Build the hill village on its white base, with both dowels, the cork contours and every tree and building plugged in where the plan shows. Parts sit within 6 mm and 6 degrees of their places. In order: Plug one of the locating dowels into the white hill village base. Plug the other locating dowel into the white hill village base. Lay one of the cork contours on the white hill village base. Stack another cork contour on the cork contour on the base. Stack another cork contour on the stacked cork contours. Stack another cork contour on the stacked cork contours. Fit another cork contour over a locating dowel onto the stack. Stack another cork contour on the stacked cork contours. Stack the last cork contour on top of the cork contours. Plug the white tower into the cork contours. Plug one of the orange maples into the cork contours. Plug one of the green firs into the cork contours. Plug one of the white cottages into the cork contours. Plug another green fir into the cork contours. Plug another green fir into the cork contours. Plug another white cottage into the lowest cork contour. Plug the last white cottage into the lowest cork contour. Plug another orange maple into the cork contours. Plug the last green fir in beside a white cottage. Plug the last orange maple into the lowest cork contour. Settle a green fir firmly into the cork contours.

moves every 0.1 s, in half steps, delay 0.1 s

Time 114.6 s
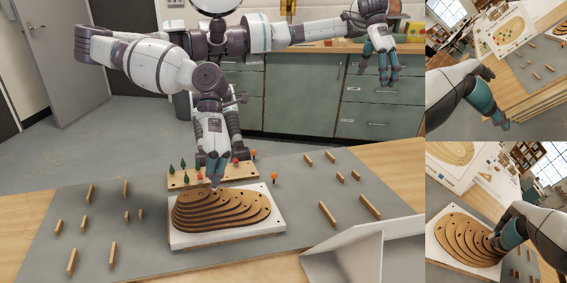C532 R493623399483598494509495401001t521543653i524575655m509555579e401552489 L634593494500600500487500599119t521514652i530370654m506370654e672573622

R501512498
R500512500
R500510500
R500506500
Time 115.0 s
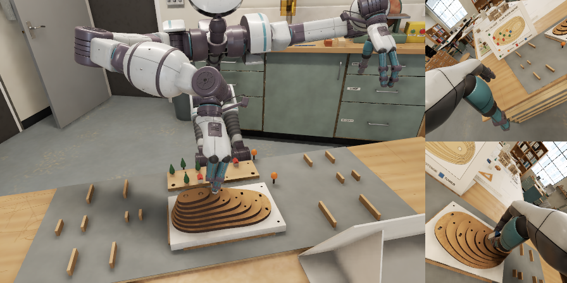C532 R493625399484598494509496401001t521543653i524575655m509555579e401554489 L634593494500600500487500599119t521514652i530370654m506370654e672573622

hold
hold
hold
R500502500t501504499i501496499
R500504500t499500500i500499500
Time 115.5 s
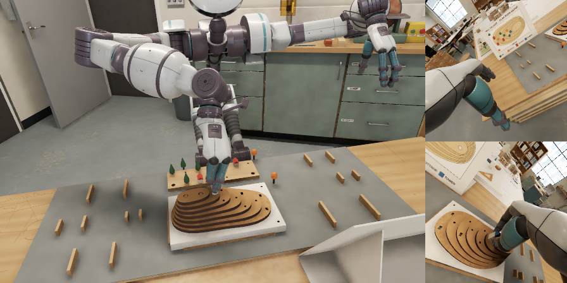C532 R493626399484598494509496401001t521543653i524575655m509555579e401554488 L634593494500600500487500599119t521514652i530370654m506370654e672573622

R500506500t500499500i500501500
hold
Rt501499500i500501500
Ri500501500
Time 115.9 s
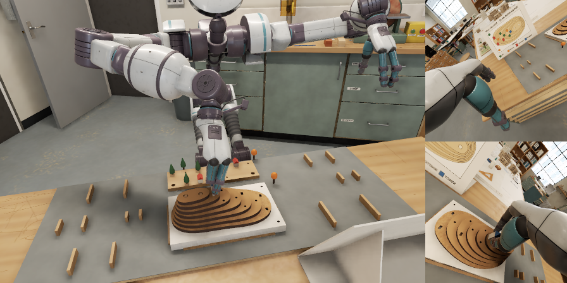C532 R493627399484599494509496401004t521542653i524577655m509555579e401554488 L634593494500600500487500599119t521514652i530370654m506370654e672573622

Rt500495500i499505500
R500502500t500496500i499504500
Rt500495500m500500502
Rm500500505
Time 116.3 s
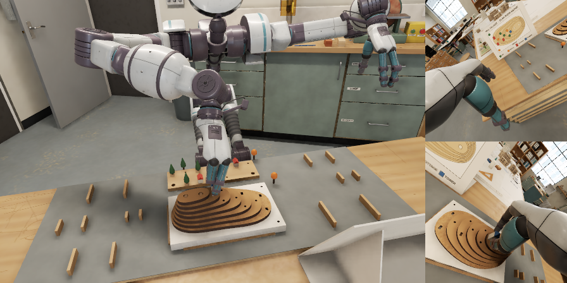C532 R493627399484599494509496401010t521538653i523581655m509555579e401554488 L634593494500600500487500599119t521514652i530370654m506370654e672573622

R500488500t500497500i500501500m500497507
R500470500t500495500i500504500m500499508
R503448502m500501505
R509430508m500502505
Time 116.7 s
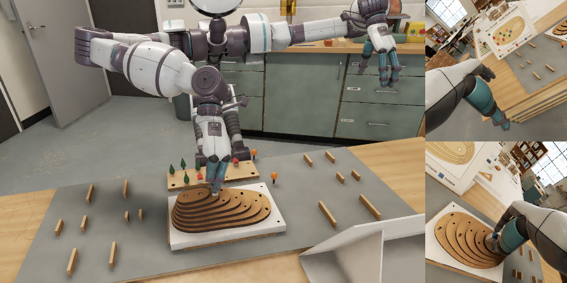C532 R493623399484599494509496401015t521533653i523584655m509553587e401553489 L634593494500600500487500599119t521514652i530370654m506370654e672573622

R529442522m500500503e518466502
R557484544503502499500m500500503e536476493
R580522557503504502500m500500502
R585542560503504502500
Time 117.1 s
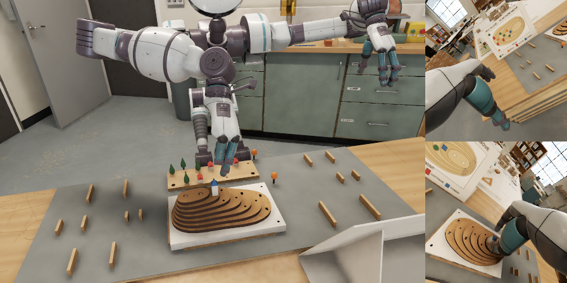C532 R502615405484599495508497400018t521531653i523585655m509554591e404548489 L634593494500600500487500599119t521514652i530370654m506370654e672573622

R582548561502504501500
R578552560502504501500
R577552557502504501500
R577556557e568514481
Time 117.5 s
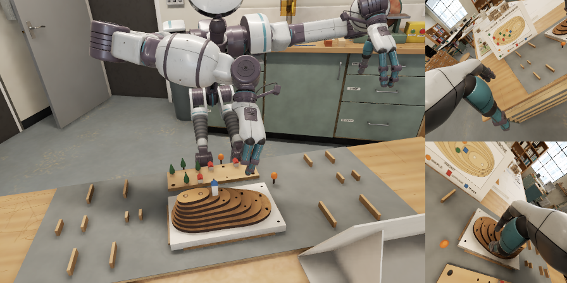C532 R519625417483599497505498400018t521531653i523585655m509554592e416549484 L634593494500600500487500599119t521514652i530370654m506370654e672574622

R572554554503502499500e566512485
R564548548e558518486
R552538538502502501500e551518489
R539530529500502500500
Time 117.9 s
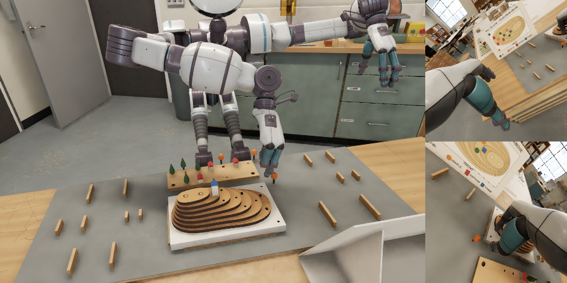C532 R534636428483599498504499400018t521531653i523585655m509554592e429553480 L635593494500600500487500599119t521514652i530370654m506370654e672574622

R524518519
R510506507
hold
R500500500
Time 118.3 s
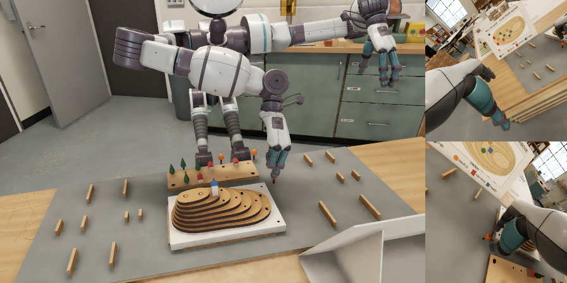C532 R538639431483599498503499400018t521531653i523585655m509554592e435555479 L635593494500600500487500599119t521514652i530370654m506370654e672574622

hold
R504508501502500501500
R513522502
R516530501503500499500
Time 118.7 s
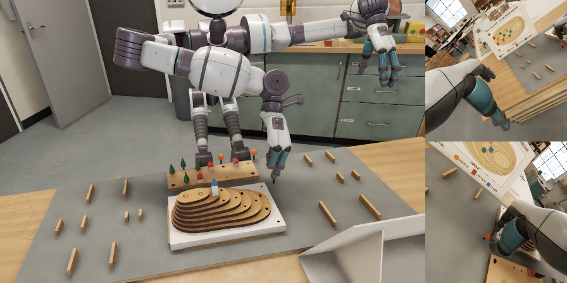C532 R539640431483598499503500400018t521531653i523585655m509554592e435555479 L634593494500600500487500599119t521514652i530370654m506370654e672574622

R509530501
R501522498
hold
hold
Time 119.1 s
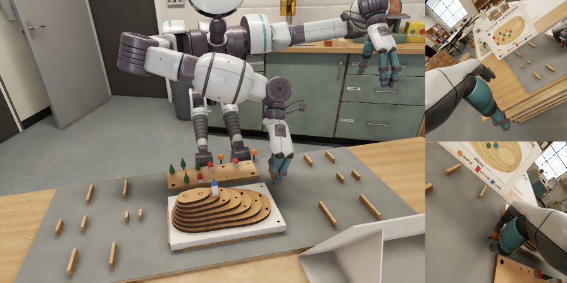C532 R540646431483599500503501400018t521531653i523585655m509554592e438558478 L634593494500600500487500599119t521514652i530370654m506370654e672574622

hold
hold
Rt500504500i500496500
Rt500505500i500495500
Rt500505500i500495500
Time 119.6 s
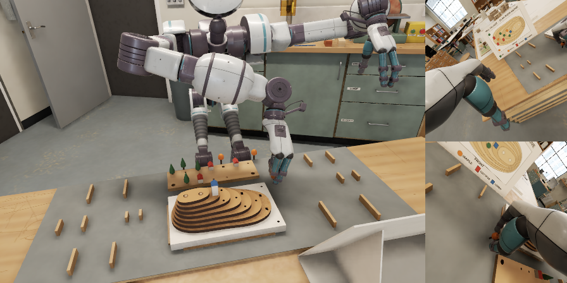C532 R540646431483599500503501400015t521533653i523583655m509554592e438559478 L634593494500600500487500599119t521514652i530370654m506370654e672574622

Rt500505500i501495500
Rt500504500i501495500
Rt500504500i501495500
Rt500505500i500495500
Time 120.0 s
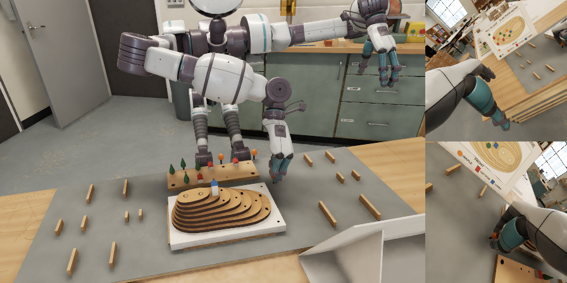C532 R540646431483599500503501400007t522539653i524577655m509554592e438559478 L634593494500600500487500599119t521514652i530370654m506370654e672574622

Rt500502499i500497499
Rt501506498i501494498m500500498
Rt501509497i502491497m500499496
hold
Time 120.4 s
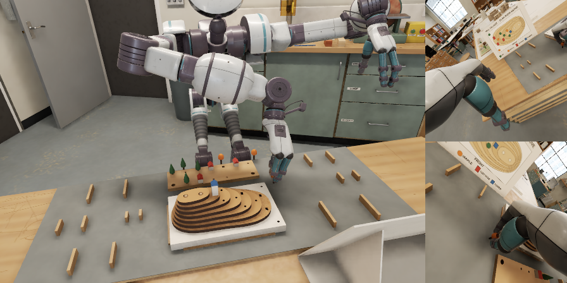C532 R540646431483599500503501400005t521540653i524576655m509554591e438559478 L634593494500600500487500599119t521514652i530370654m506370654e672574622

Rt501509498i501491498m500500496
Rm500500496
Ri501491497m500500496
Rm500500496
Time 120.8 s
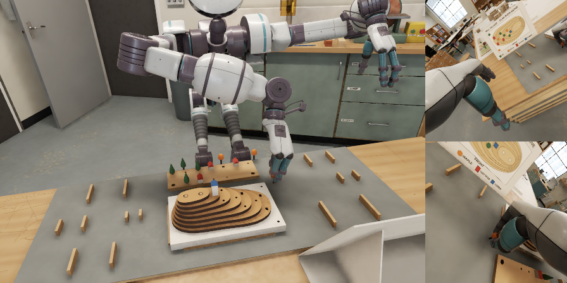C532 R540646431483599500503501400004t521540653i524575655m509554586e438559478 L634593494500600500487500599119t521514652i530370654m506370654e672574622

R498490499
R497472498m500500496
R485454487500504500500
R467444470500506500500
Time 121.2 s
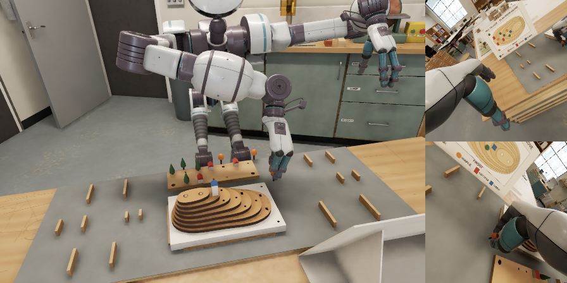C532 R540642431483599500503501400004t521540653i524575655m509554581e437557478 L634593494500600500487500599119t521514652i530370654m506370654e672574622

R449438453500510500500m500501498
R438440441500512500500
R433446435500512500500
R430450433500512500500e463476511
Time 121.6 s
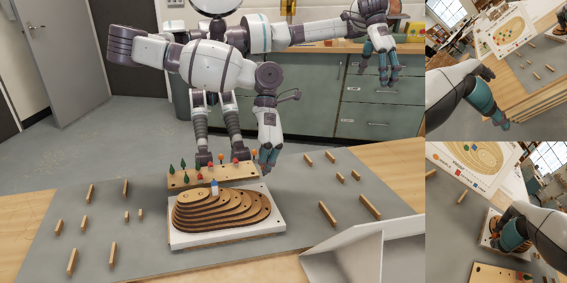C532 R529630421483599501495500400005t521540653i524575655m509555579e430552480 L634593494500600500487500599119t521514652i530370654m506370654e672574622

R427456433499514502500
R425458429499514502500
R425468429500514500500
R425474429500514500500
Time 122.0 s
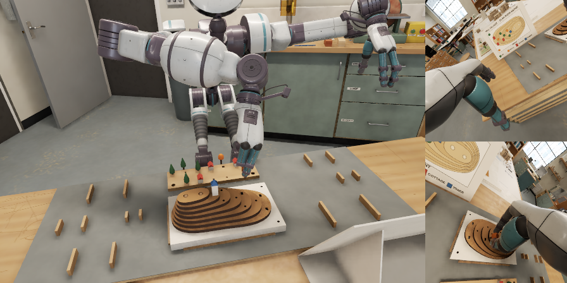C532 R513621407483598503486501401005t521540653i524575655m509555579e423549483 L635593494500600500487500599119t521514652i530370654m506370654e672573622

R432492437499514502500
R449514451499510502500
R470532470
R487534487497502501500
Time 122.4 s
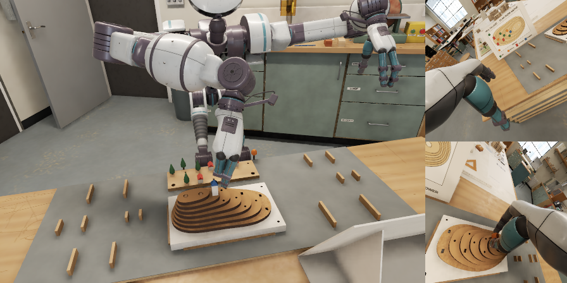C532 R500621395483598505477501403005t521540653i524575655m509555579e419550483 L634593494500600500487500599119t521514652i530370654m506370654e672573622

R497526498
hold
R500502500500500500500
hold
